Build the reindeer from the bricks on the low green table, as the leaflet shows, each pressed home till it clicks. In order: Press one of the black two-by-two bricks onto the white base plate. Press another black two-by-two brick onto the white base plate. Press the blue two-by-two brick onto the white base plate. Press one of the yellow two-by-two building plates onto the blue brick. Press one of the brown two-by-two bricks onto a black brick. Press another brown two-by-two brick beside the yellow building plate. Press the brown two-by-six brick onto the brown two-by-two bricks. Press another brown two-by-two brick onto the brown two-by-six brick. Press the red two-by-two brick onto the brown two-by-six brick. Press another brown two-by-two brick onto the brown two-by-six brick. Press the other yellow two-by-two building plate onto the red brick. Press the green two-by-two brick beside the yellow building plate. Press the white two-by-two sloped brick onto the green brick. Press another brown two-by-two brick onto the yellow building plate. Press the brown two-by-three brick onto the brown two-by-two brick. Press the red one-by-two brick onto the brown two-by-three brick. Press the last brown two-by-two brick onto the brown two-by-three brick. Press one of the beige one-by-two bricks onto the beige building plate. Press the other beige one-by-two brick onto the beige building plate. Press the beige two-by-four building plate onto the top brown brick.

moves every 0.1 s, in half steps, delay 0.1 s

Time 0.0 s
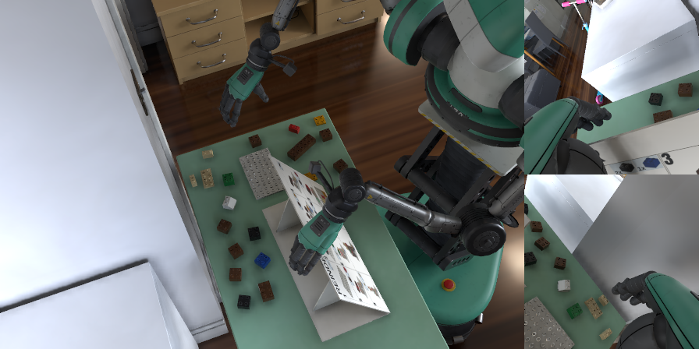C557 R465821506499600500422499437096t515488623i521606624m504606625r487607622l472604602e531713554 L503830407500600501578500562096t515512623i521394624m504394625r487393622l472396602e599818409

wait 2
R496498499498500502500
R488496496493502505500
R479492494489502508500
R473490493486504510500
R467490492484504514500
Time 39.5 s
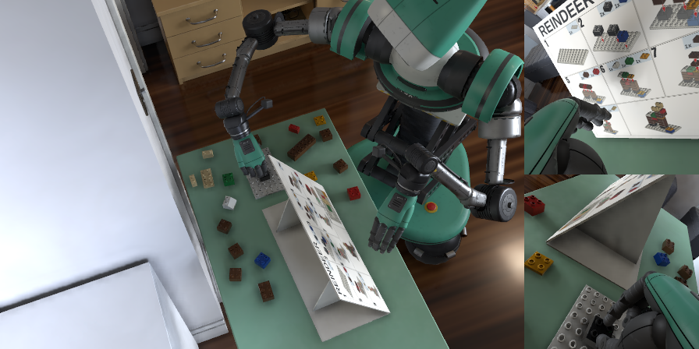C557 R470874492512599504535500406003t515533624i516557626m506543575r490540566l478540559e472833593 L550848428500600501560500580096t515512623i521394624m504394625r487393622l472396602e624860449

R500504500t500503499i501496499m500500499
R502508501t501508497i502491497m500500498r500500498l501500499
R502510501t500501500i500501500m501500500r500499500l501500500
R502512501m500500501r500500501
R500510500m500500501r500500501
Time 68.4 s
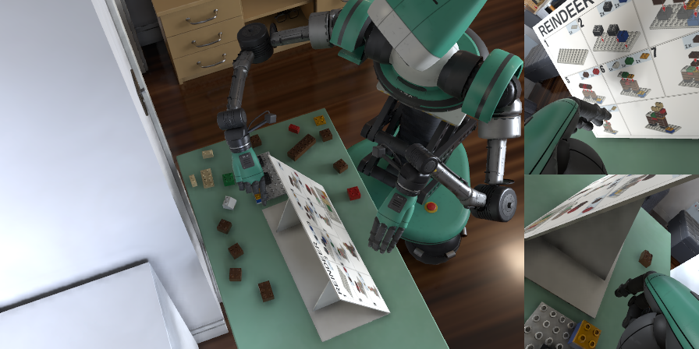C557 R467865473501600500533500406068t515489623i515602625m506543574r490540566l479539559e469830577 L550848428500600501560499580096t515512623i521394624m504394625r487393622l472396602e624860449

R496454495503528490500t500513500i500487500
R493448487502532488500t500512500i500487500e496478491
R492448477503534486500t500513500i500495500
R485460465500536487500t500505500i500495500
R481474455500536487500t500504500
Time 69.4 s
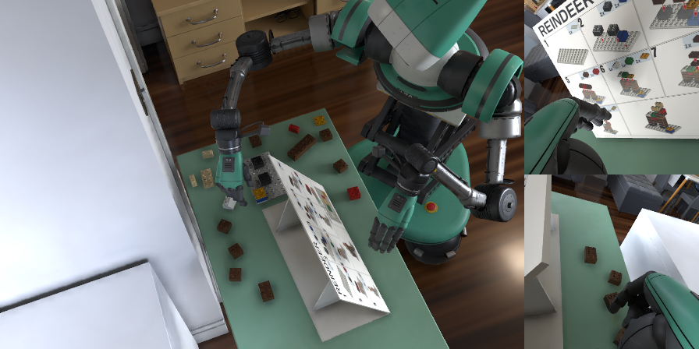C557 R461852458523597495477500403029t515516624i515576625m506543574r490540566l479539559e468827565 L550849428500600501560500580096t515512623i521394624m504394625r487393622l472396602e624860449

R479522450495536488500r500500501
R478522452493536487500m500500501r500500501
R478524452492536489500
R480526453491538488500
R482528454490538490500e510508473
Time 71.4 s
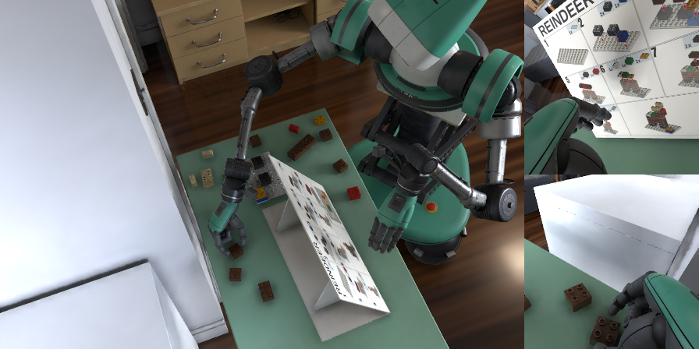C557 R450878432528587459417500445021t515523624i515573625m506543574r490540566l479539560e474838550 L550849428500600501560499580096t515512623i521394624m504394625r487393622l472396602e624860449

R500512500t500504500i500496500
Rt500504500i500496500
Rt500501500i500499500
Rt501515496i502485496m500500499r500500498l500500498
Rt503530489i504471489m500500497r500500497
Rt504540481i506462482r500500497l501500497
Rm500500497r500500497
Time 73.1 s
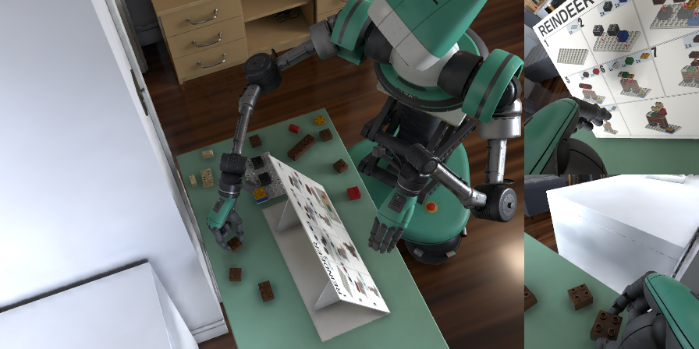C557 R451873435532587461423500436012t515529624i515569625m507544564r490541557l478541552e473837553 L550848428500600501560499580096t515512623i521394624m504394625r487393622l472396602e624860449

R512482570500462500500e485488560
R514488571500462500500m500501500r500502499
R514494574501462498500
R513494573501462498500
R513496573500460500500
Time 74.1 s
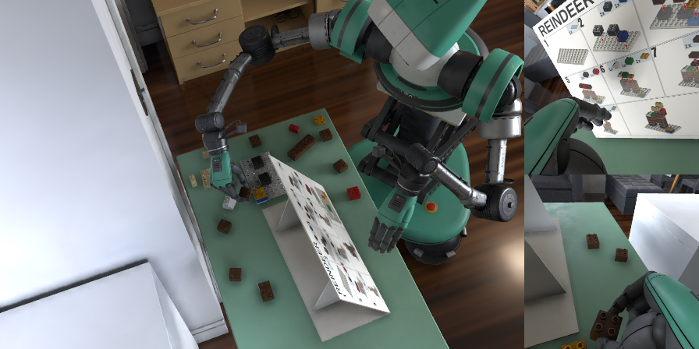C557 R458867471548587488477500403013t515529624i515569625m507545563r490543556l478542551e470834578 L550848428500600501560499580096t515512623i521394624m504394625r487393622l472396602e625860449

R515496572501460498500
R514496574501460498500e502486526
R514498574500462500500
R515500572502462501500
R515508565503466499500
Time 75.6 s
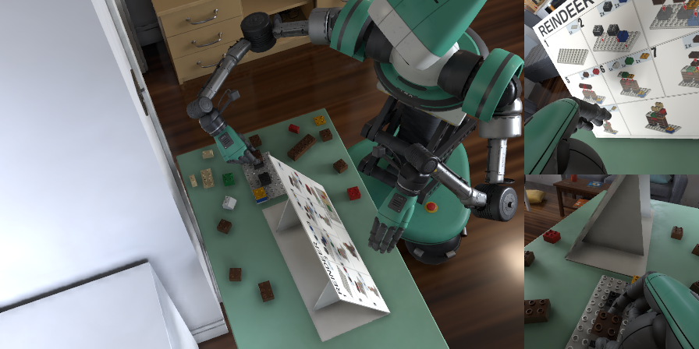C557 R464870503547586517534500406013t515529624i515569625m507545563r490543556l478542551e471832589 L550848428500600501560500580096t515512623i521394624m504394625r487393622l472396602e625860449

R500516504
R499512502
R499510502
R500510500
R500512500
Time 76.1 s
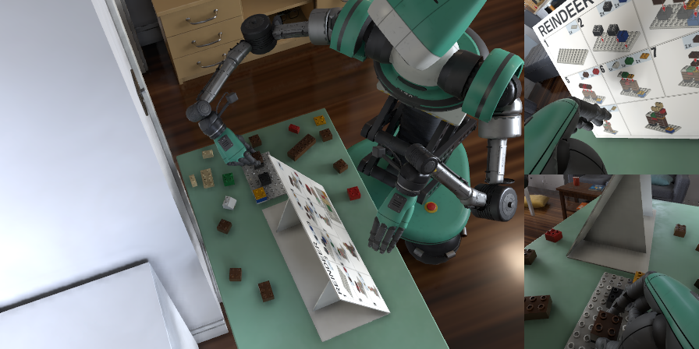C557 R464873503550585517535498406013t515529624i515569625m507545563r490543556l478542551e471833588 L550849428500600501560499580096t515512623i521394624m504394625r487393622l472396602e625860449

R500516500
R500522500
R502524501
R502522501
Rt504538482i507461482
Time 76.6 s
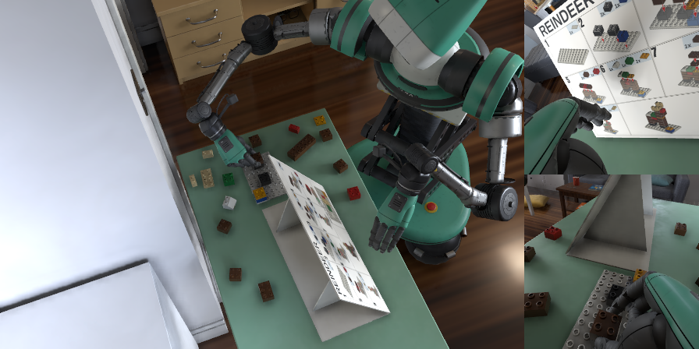C557 R464875503550585517535498406013t516529624i515569625m507545563r490543556l478542551e471834588 L550848428500600501560500580096t515512623i521394624m504394625r487393622l472396602e625860449

hold
hold
R502514501t501521493i503479493
R502506501t499500500i499500500
R502502501t499499500i499501500
R502500501t499499500i499501500
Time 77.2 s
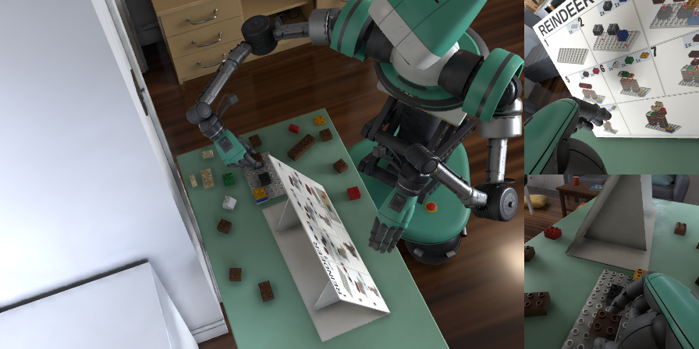C557 R464875503550585517535498406014t517528624i516569625m507545563r490543556l478542551e471834588 L550849428500600501560500580096t515512623i521394624m504394625r487393622l472396602e625860449

R502496501t500499500i500501500
R502494501t500498500i500502500
R500480500t500489500i501509500m500499504r500498504l500499503
R498462499498502504500t499490500i500508500m500499506r500499503
R489446499497510510500t499493500i500504500m500500506r500498507l501498506
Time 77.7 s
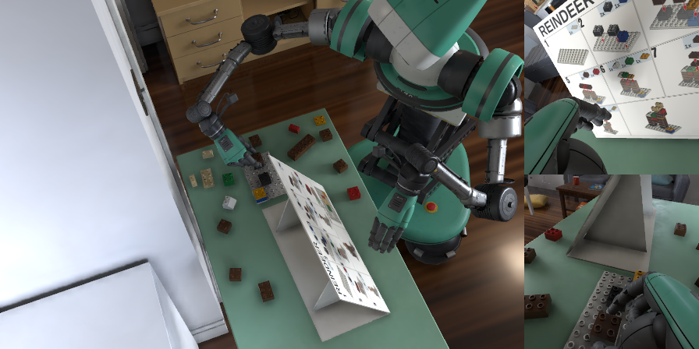C557 R464873503550585517535498406026t516520624i515577625m507544565r490542558l478541552e471834588 L550848428500600501560500580096t515512623i521394624m504394625r487393622l472396602e625860449

R481440501495518518500t499498500i499499500m500500506r500500504l500499504
R470434500495522522500i500498500m500499505r500500504l500500503
R467432498494524524500r500500502l500500502
R462430495496526525500r500500502
R461434497497526526500m500500501
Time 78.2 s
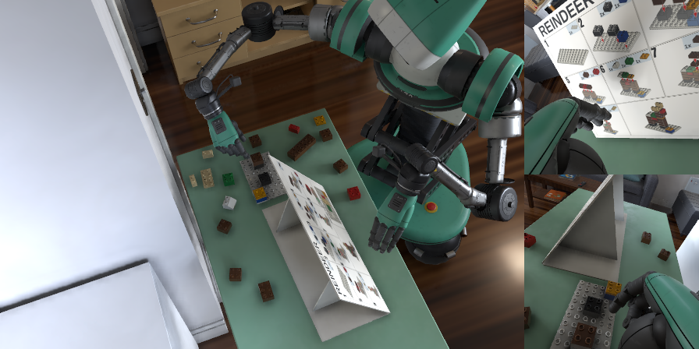C557 R458859503538592507521499402030t515516624i515577625m507543573r490541564l478540558e472826595 L550848428500600501560500580096t515512623i521394624m504394625r487393622l472396602e625860449

R459432496497526526500r500499501l501500501
R461434497497524526500r500499501
R460434494499524527500
R460436494502526526500e494482490
R464440494504524523500e496484491
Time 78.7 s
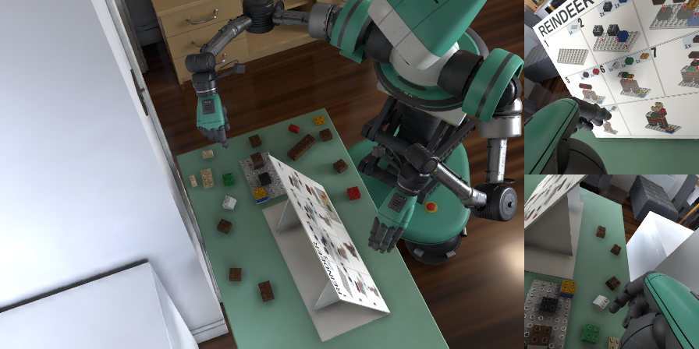C557 R446841501515599499497499400030t515516624i515577625m507543574r490540566l479539559e472821597 L550848428500600501560500580096t515512623i521394624m504394625r487393622l472396602e625860449

R470448497503520520500e494488485
R477458497502514517500
R483472498502510513500
R490484497501506507500
hold
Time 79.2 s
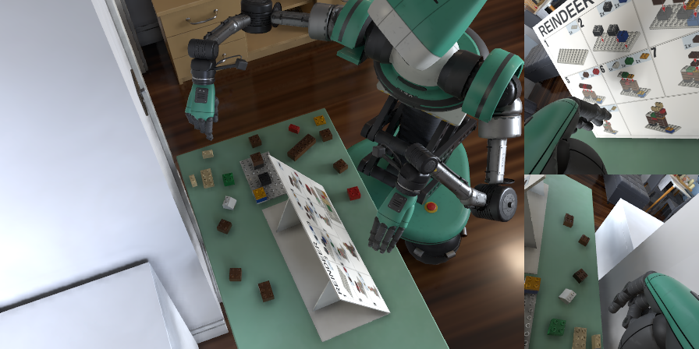C557 R439830500500600500482500402030t515516624i515577625m507543574r490540566l479539559e470819594 L550848428500600501560500580096t515512623i521394624m504394625r487393622l472396602e625860449

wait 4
R502502501
hold
hold
hold
B500500504
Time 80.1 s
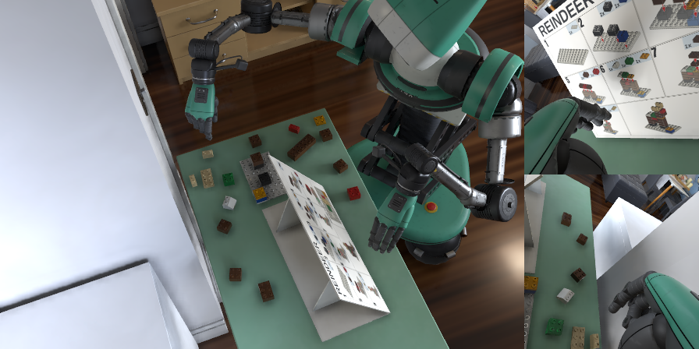C557 R439830500500600500482500402030t515516624i515577625m507543574r490540566l479539559e470819594 L550848428500600501560500580096t515512623i521394624m504394625r487393622l472396602e625860449

B500500516
B500500534
B500500551
B500500563
B500500569
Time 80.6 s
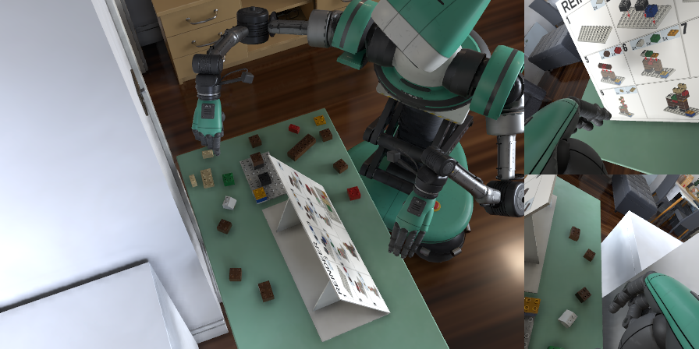C557 R446830483500600500492500400030t515516624i515577625m507543574r490540566l479539559e468819583 L564848424500600501551499586096t515512623i521394624m504394625r487393622l472396602e634860451

B499500570
B499500565
B500500555
B500500540
B500500522
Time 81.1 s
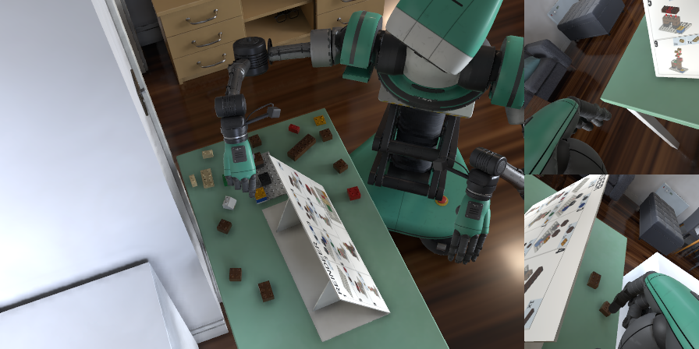C557 R467830451500600500515500401030t515516624i515577625m507543574r490540566l479540559e466819552 L596848419499600501531500595096t515512623i521394624m504394625r487393622l472396602e658860462

hold
hold
hold
hold
R500500497
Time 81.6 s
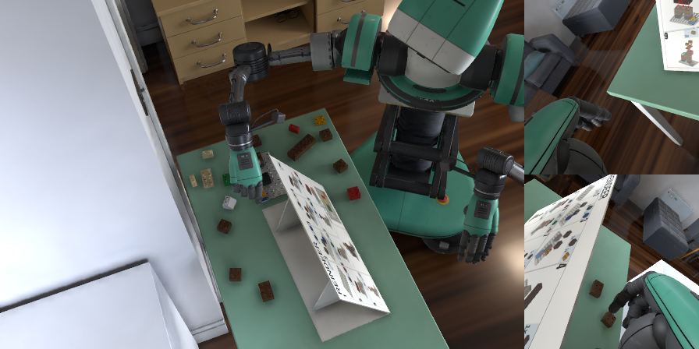C557 R470830448500600500517500401030t515516624i515577625m507543574r490540566l479540559e467819547 L599848419500600501529500596096t515512623i521394624m504394625r487393622l472396602e661860465

R492512488500502500500
R485526473500504500500
R476542457500506500500
R470552444500508500500
R465562435500510500500
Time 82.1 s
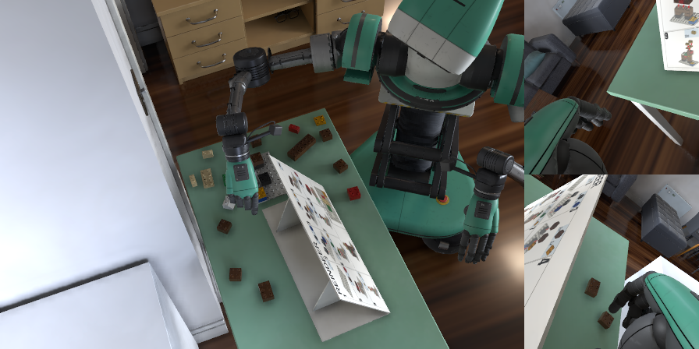C557 R466836442500600500514500401030t515516624i515577625m507543574r490540566l479540559e467820543 L599848419500600501529500596096t515512623i521394624m504394625r487393622l472396602e661860464

R462566429498512501500
R461568428498512501500
R461568428498512501500
R461572431498512501500
R463574434500512503500
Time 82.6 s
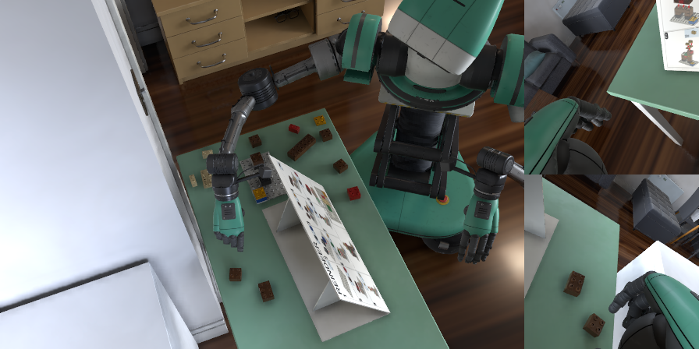C557 R457851426501600500505500400030t515516624i515577625m507543574r490540566l479540559e471826528 L599848419500600501529500596096t515512623i521394624m504394625r487393622l472396602e661860464

R471576448500510503500
R480570462498508501500
R487558479498508501500
R494544490e506508495
R499524498
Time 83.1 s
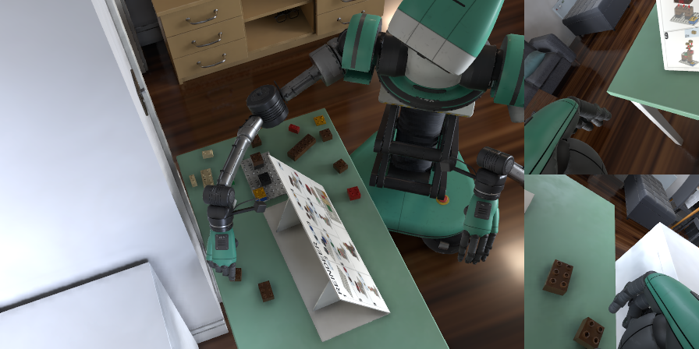C557 R451870414500600501497501400030t515516624i515577625m507543574r490540566l479540559e477831516 L599849419500600501529500596096t515512623i521394624m504394625r487393622l472396602e661860464

R498508501
hold
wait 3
R500496500
hold
hold
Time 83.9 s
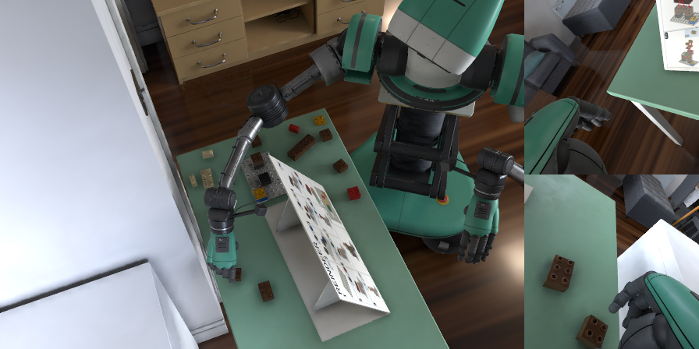C557 R450873414500600500496500400030t515516624i515577625m507543574r490540566l479540559e477831516 L599849419500600501529499596096t515512623i521394624m504394625r487393622l472396602e661860465

hold
R503522500t500503500i500498500
R503542500t500505500i500495500
R503544500t500505500
R500526500t500504500i500495500
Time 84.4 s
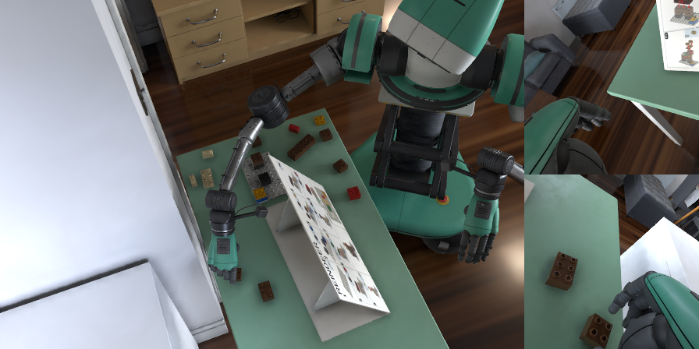C557 R451877414500600500496500400026t515518624i515575625m507543574r490540566l479540559e478833516 L599848419500600501529500596096t515512623i521394624m504394625r487393622l472396602e661860465

R501512502t500504500i500496500
Rt500504500i500495500
Rt500504500i500495500
Rt500504500i500495500
Rt500507498i501493498
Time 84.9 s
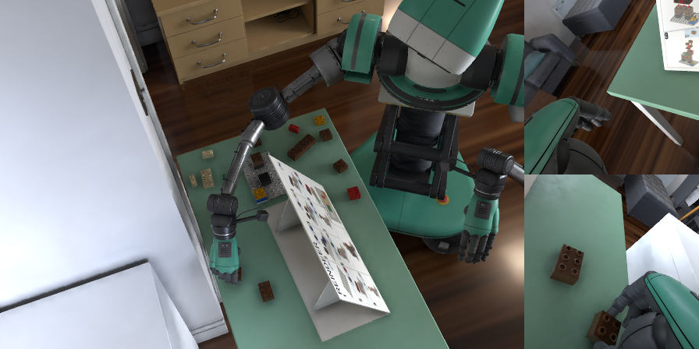C557 R451880414500600500496500400018t515524624i515569625m507543574r490540566l479540559e478834517 L599848419500600501529500596096t515512623i521394624m504394625r487393622l472396602e661860465

Rt502523493i503478492m500500497r500500498l500500498
Rt504536485i506465484r500500497
Rt505539483i507463482m500500497r500500497l501500497
R500498500t504540482i507462481m500500497r500500497
Rm500500497r500500497l501501498
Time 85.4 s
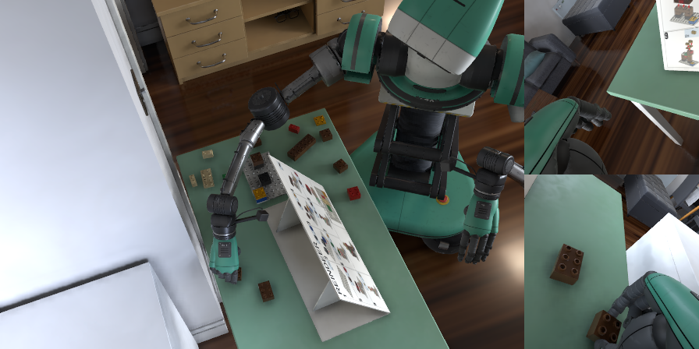C557 R451880414500600500496500400013t516527624i515566625m507544571r490540563l479540556e478834517 L599849419500600501529499596096t515512623i521394624m504394625r487393622l472396602e661860465

R500496500m500500497r500500497l500500498
R500482500m500500497r500500497l500500498
R501462502500498500500
R504438510500490500500m500500497r500501498l500501498
R506422522500482500500
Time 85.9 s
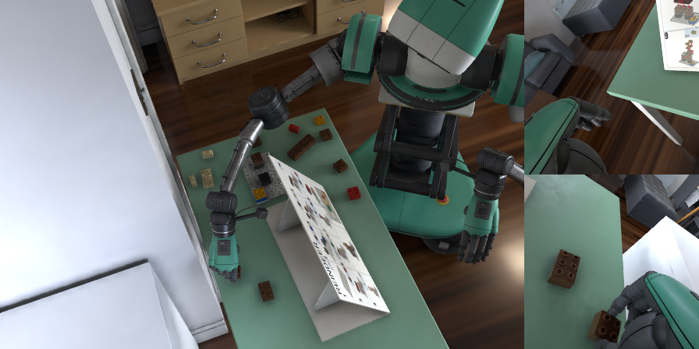C557 R451876414500600500497500400013t515527624i516567625m507544566r490540559l479540553e478833517 L599849419500600501529499596096t515512623i521394624m504394625r487393622l472396602e661860465

R508412530500476500500
R511408533500474500500m500501498r499501498l500501499
R510406536502474499500
R510408536502474499500
R511416533500476497500t506539482r500502499e491466508
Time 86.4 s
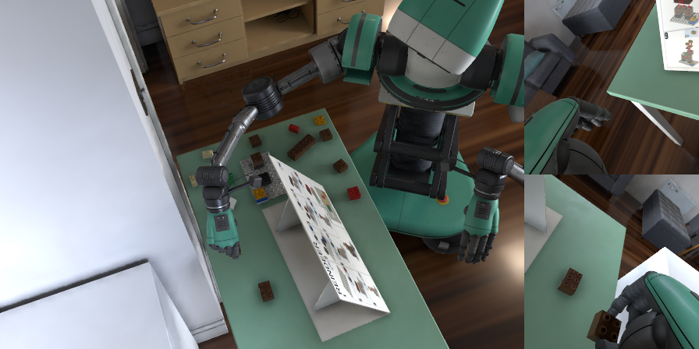C557 R453853422500600500518500402014t515527624i516567625m507545563r490542556l478542551e474827520 L599848419500600501529499596096t515512623i521394624m504394625r487393622l472396602e661860465

R509428529500480500500
R505442524500484500500
R506458516502488499500
R502478509502494499500
hold
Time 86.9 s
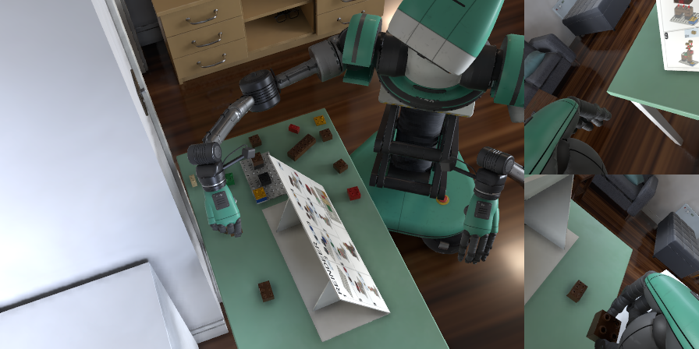C557 R455838428500600500533500406014t515527624i516567625m507545563r490543556l478542551e473821522 L599848419500600501529500596096t515512623i521394624m504394625r487393622l472396602e661860464

R500498500
hold
hold
B495498500
B486494500
B475489501
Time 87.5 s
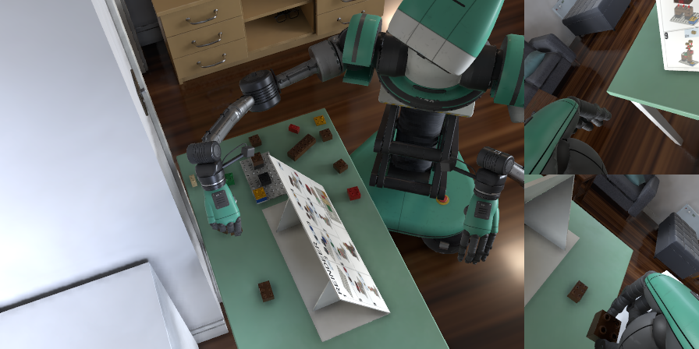C557 R455838428500600500533500406014t515527624i516567625m507545563r490543556l478542551e473820522 L599849419500600501529499596096t515512623i521394624m504394625r487393622l472396602e661860465

B465485501
B456482501
B448479501
B443476501
B438474501
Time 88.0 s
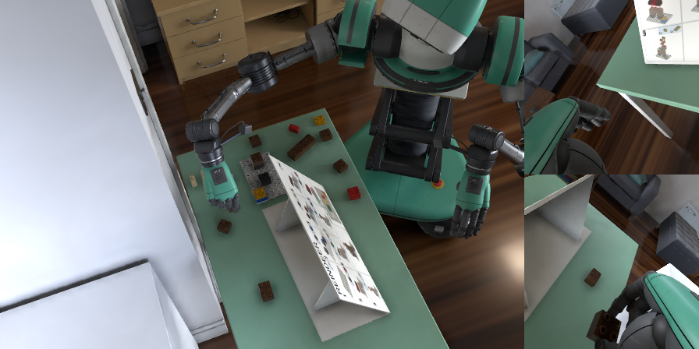C557 R453838445500600501533500406014t515527624i516567625m507545563r490543556l478542551e471820541 L597849436500600501528499596096t515512623i521394624m504394625r487393622l472396602e659860485

B435473501
B433472501
B434472501
B437473501
B441475501
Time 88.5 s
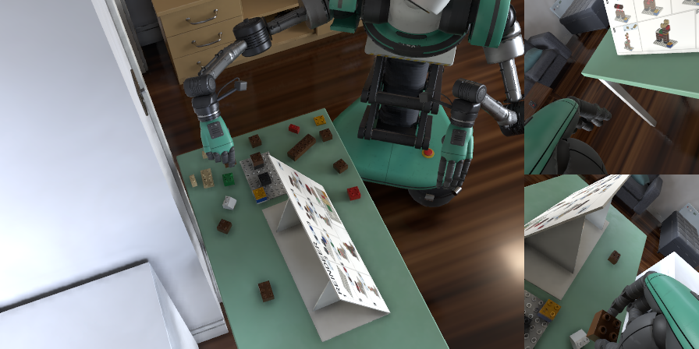C557 R449838483500600500534500406014t515527624i516567625m507545563r490543556l478542551e467820576 L593848475500600501528500596096t515512623i521394624m504394625r487393622l472396602e655860521

B447478501
B454481501
R502500499 B462484501
B471488501
B482492500
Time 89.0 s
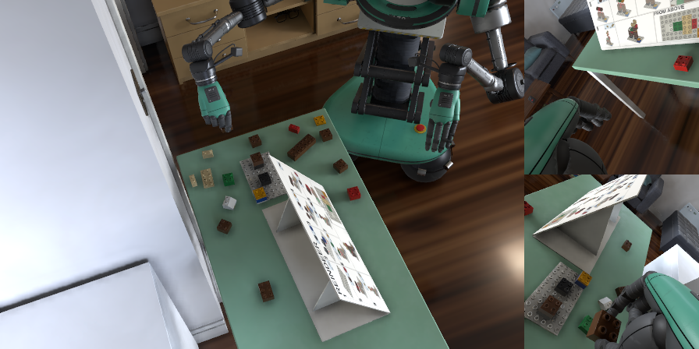C557 R446837511500600500534500406014t515527624i516567625m507545563r490543556l478542551e463820604 L590848503500600500528500596096t515512623i521394624m504394625r487393622l472396602e652860549

hold
hold
hold
hold
hold
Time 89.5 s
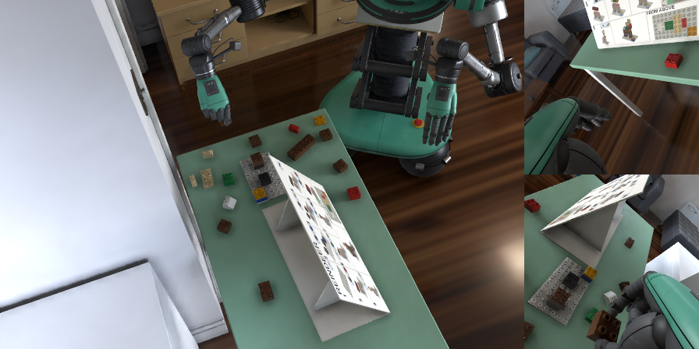C557 R446838515500600500534500406014t515527624i516567625m507545563r490543556l478542551e463820609 L589849508500600501528499596096t515512623i521394624m504394625r487393622l472396602e652860554

hold
hold
hold
hold
hold
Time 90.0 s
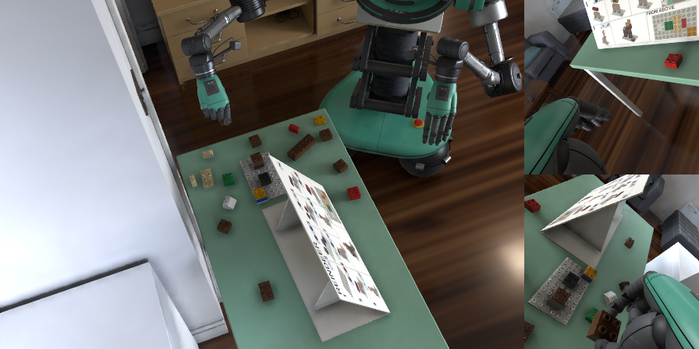C557 R446838515500600500534500406014t515527624i516567625m507545563r490543556l478542551e463820609 L589849508500600501528499596096t515512623i521394624m504394625r487393622l472396602e652860554

R512510490t507539482
R524524476
R537542460
R545550451
R555558442t503539482
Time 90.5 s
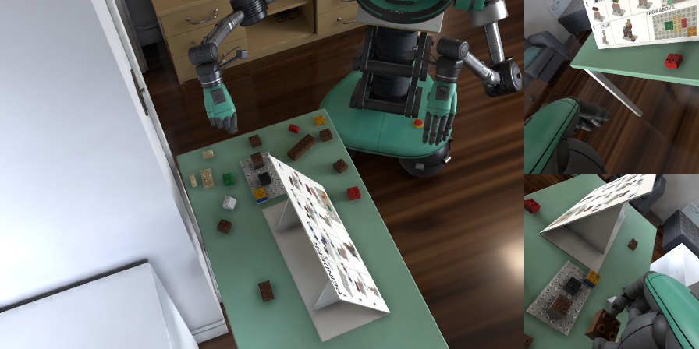C557 R451844509500600500534500406014t519527624i516567625m507545563r490543556l478542551e464822606 L589848508500600501528500596096t515512623i521394624m504394625r487393622l472396602e652860554

R560562438
R562566437500498500500
R559566439
R552562444497498500500
R543558455t502538482
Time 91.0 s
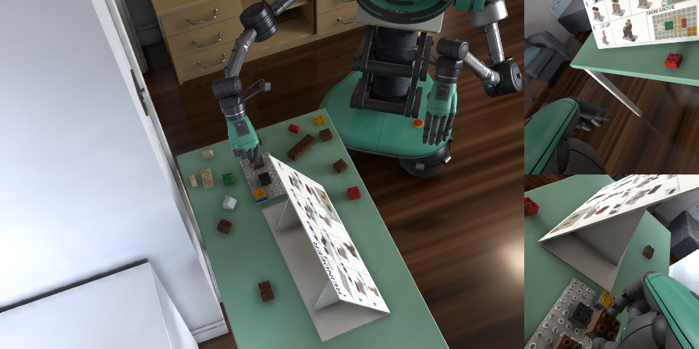C557 R466860494500600501535501406014t519527624i516567625m507545563r490543556l478542551e471828596 L589849508500600501528500596096t515512623i521394624m504394625r487393622l472396602e652860554

R528550471
R514540485
R505522496
hold
Rt501538483
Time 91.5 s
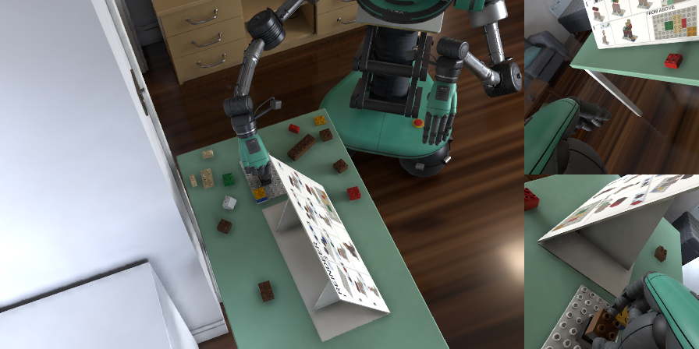C557 R471870488500600500535500406014t518527624i516567625m507545563r490543556l478542551e477832591 L589848508500600501528499596096t515512623i521394624m504394625r487393622l472396602e652860554

hold
R498500501
R498506501498494504500
R497512500497488505500
R499512498498488504500
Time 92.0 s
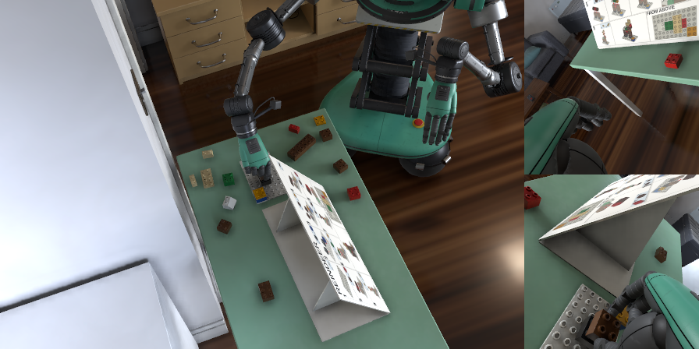C557 R470871488499600499538500407014t517527624i516567625m507545563r490543556l478542551e476832591 L589849508500600501528499596096t515512623i521394624m504394625r487393622l472396602e652860554

R500510500
R500508500
R498508501
R500512500
R500518500
